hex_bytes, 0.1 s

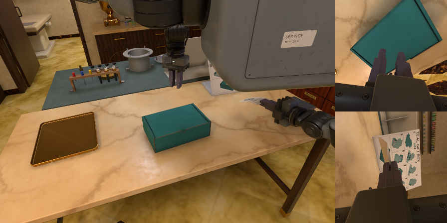R 368 439 677, -40 15 90, -6 -99 14, 0. L 18 373 740, -1 100 3, 88 2 -48, 20. Base. Camera 1402, -2 57 82, 100 4 0

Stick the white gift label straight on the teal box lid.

92F80F862800800800FEC800800800800800800C98800800800
